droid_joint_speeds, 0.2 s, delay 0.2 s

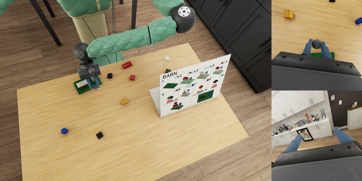R joints 56 57 -9 131 46 -76 -136, 689 -381 677, 99 15 -7, 14 -98 -14, 110. L joints 86 14 -107 117 -136 84 107, 632 -146 91, 55 -5 -83, -8 -100 1, 30. Torso joints 678. Camera 1038 -111 857, -35 21 -91, 39 92 6

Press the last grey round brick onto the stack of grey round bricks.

[0.01, 0.00, -0.01, -0.01, 0.00, 0.00, 0.00, 0.00, -0.10, -0.11, 0.00, 0.16, 0.04, 0.36, 0.45, 0.82, -0.002]
